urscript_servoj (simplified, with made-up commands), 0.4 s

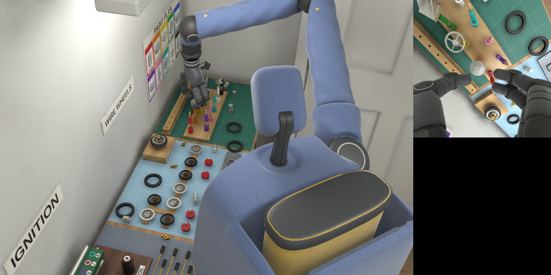R joints 123 26 -125 101 -67 25 -25, 787 -145 124, 0 -2 -100, -100 -10 0, 40, tips 0 -32 158, 15 30 160, -15 31 160. Torso joints 560. Base. Camera -551 519 1249, 66 -36 -66, -47 -88 1
servoj([2.1537, 0.4514, -2.1885, 1.7607, -1.1612, 0.4339, -0.4318])
rq_move(189)
set_thumb([0.000, -0.032, 0.158])
set_index([0.015, 0.030, 0.160])
set_middle([-0.015, 0.031, 0.160])
set_torso([0.560])
set_base([0.000, 0.000, 0.0000])

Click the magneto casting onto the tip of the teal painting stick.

servoj([2.1345, 0.4328, -2.1073, 1.8447, -1.1724, 0.4066, -0.0538])
set_thumb([0.000, -0.031, 0.158])
set_index([0.015, 0.031, 0.160])
set_middle([-0.015, 0.030, 0.160])
set_base([0.000, 0.000, -0.0004])
